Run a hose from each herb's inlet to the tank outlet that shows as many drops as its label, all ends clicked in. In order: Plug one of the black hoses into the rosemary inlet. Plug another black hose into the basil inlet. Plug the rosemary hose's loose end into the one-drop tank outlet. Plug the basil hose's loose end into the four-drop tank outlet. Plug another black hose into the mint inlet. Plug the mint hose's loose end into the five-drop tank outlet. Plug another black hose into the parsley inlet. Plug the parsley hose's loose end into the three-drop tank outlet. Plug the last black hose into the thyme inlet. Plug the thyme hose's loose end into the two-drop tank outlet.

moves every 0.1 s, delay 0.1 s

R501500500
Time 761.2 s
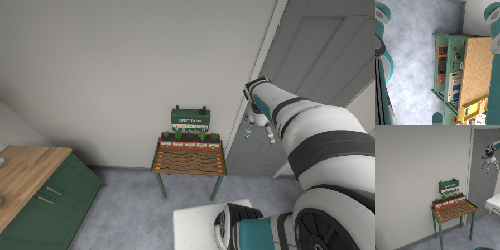C542 R586597365551584518557483420158t500410647i585472647m553573647r447573647l415472647e533528256

B502504498
B506513492
B512526485
B518537478
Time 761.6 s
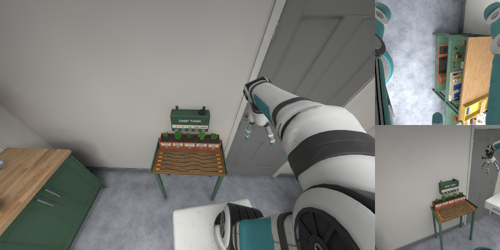C542 R586598365551584518557483420158t500410647i585472647m553573647r447573647l415472647e531528257

B523546473
B526551470
B526553468
B525551469
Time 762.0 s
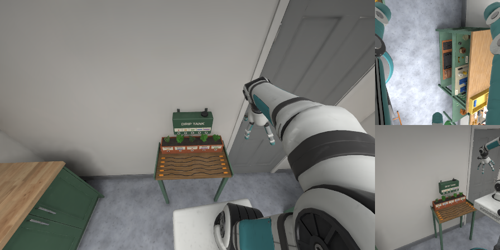C542 R586597365551584518557483420158t500410647i585472647m553573647r447573647l415472647e534528256

B523545472
B519537477
B513527483
B507515491
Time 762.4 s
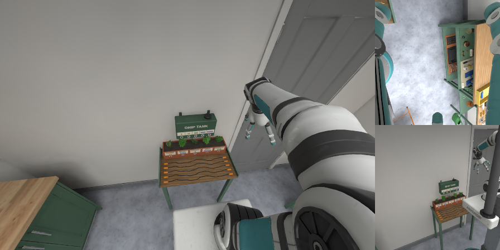C542 R587597365551584518557482420158t500410647i585472647m553573647r447573647l415472647e535528255

R504499497
hold
hold
hold
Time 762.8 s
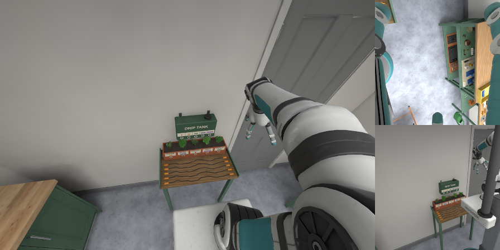C542 R587597365551584518557483419158t500410647i585472647m553573647r447573647l415472647e532528256

hold
hold
hold
hold
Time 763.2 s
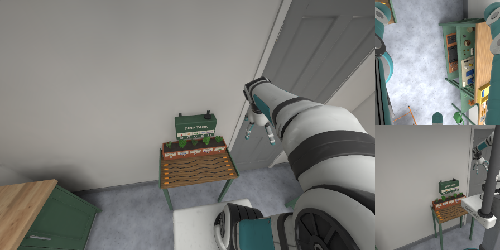C542 R586597365551584518557483420158t500410647i585472647m553573647r447573647l415472647e533528256

hold
R499501502498496500500t500503500i497501500m498498500r502498500l503501500
R495503506496490500500t500506500i494502500m496495500r504495500l506502500
R490504509494485500500t500509500i491503500m494492500r506492500l509503500
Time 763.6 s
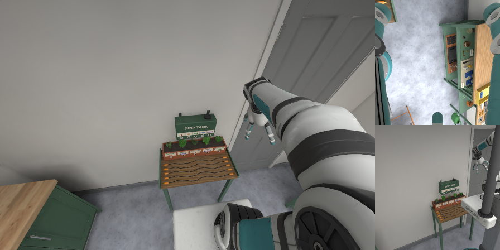C542 R585598366550585519562480424158t500413647i582473647m551570647r449570647l418473647e533528256

R486505511493481500500t500511500i490503500m494491500r506491500l510503500
R483505512493479499500t500509500i490503500m494491500r506491500l510503500
R483505511493479499500t500507500i490503500m494491500r506491500l510503500
R483506511493479499500t500505500i490503500m494491500r506491500l510503500
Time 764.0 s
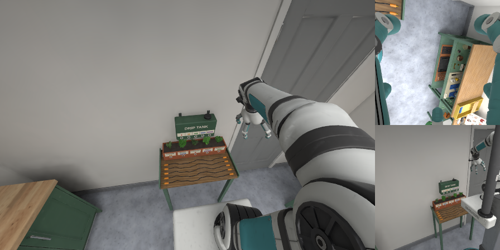C542 R578600372544586524582472450132t500425647i570477647m543560647r457560647l430477647e535528258

R483505511494479499500t500505500i490504500m494491500r506491500l510504500
R483505510494479499500t500506500i490504500m493491500r507491500l510504500
R482505510494479499500t500507500i490504500m493491500r507491500l510504500
R482505510494478498500t500508500i489503500m493491500r507491500l511503500
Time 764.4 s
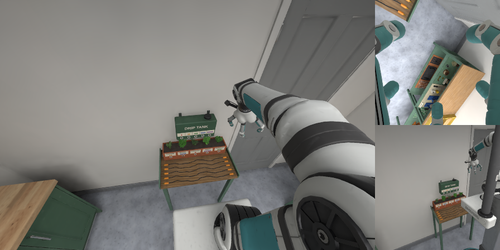C542 R569603377538588529592466482111t500432647i559481647m536549647r464549647l441481647e536527260

R482505509495478498500t500509500i489503500m493491500r507491500l511503500
R482504509495479498500t500509500i489503500m493491500r507491500l511503500
R481504508495479498500t500509500i489504500m493490500r507490500l511504500
R481504508495478498500t500509500i489504500m493490500r507490500l511504500
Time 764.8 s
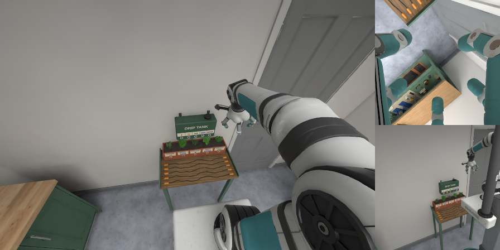C542 R560605381531589533591463516086t500442647i547485647m528539647r472539647l453485647e536527261

R481504508496478497500t500509500i488504500m493490500r507490500l512504500
R481504508497479497500t500510500i488504500m493490500r507490500l512504500
R481505507496479497500t500511500i488504500m493490500r507490500l512504500
R481504506497478497500t500512499i494502499m496495499r504495499l506502499
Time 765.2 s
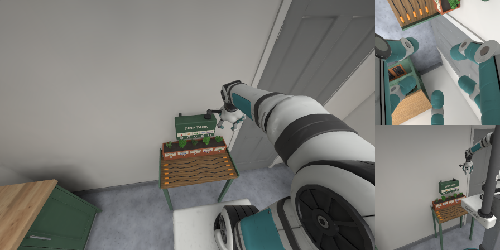C542 R550607385523590536576460551057t500456647i532490647m519526647r481526647l468490647e537527263

R480503506497478497500t500512499i494502499m496495499r504495499l506502499
R481503506497478496500t500511500i496501500l504501500
R480504506498478496500t500508500i499500500m500499500r500499500l501500500
R480504505498478496500t500509497i485505494m491487494r509487494l515505494
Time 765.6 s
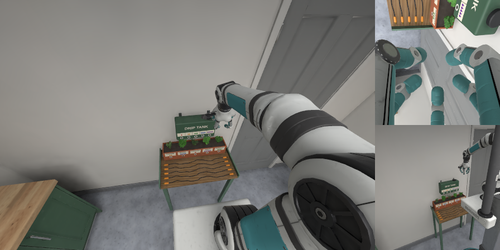C542 R541609388517591539555459572044t500468647i528491647m517523646r483523646l472491647e537527265

R480503504498478496500t500501500i499500500m500499500r500499500l501500500
R480503505499479496500t500502501
R480503504500479496500t500510497i490503495m494492495r506492495l510503495
R480503503500478496500t500500501i503499501m502503501r498503501l497499501
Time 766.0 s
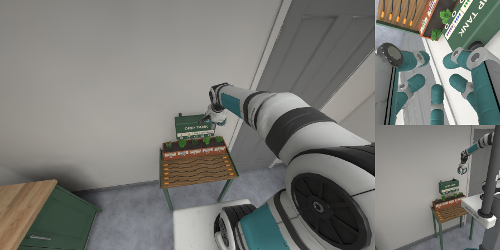C542 R532611390509590542526457587035t500473646i524492645m515519645r486519645l476492645e538527267

R480503503499478496500t500502499i498501499m499499500r501499500l502501499
R480503503500478496500t500495502i508498504m505507504r495507504l492498504
R480502503501478495500
R480502502501478495500
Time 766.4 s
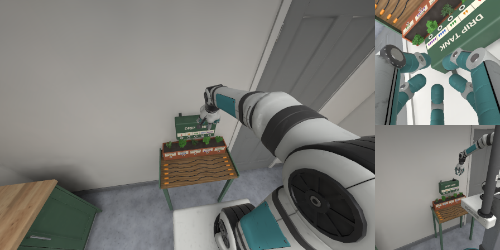C542 R521612392501590543487457589038t500472646i525492647m516521646r484521646l475492647e538526269

R480502502501479495500
R480502502501479495500
R479502501502478495500
R479502500502478495500
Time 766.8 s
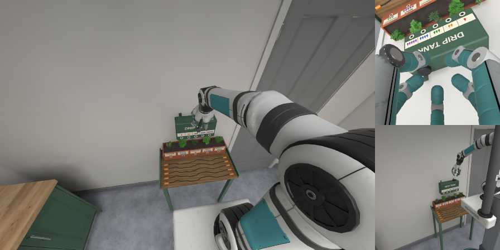C542 R511614393494589544455458579039t500472646i526492647m516522647r484522647l474492647e537526271

R480502500502479495500
R480502500503479495500
R479502500504478495500
R480501499504479495500
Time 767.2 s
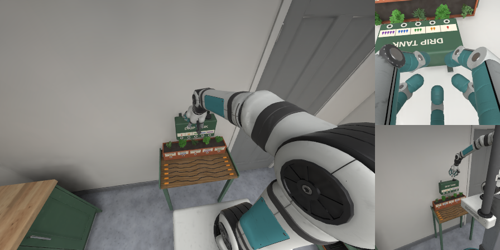C542 R502615394487588545432459561039t500472646i526492647m516522647r484522647l474492647e537526273

R480501499504479495500
R480501498504479495500
R480501498504479494500
R480501498505479494500
